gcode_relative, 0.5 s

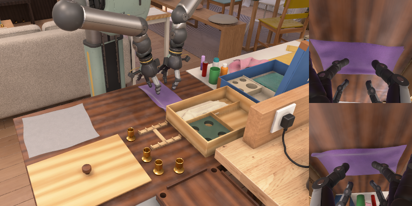R 400 -109 859, 6 24 -97, -97 26 1, 50, tips 0 -35 145, 23 103 129, 0 33 147, -23 102 129. L 425 -26 859, -4 -15 -99, 97 -26 0, 51, tips 0 35 145, 23 -103 129, 0 -34 146, -23 -103 129. Base. Camera 1177 -901 1505, -58 60 -55, 72 70 0

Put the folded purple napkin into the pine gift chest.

T1 G91 G1 X-0.4 Y2.3 Z-26.9 A0.0 B0.0 C0.0 S50.5
T2 G91 G1 X-5.0 Y3.9 Z-27.6 A0.0 B0.0 C0.0 S51.0
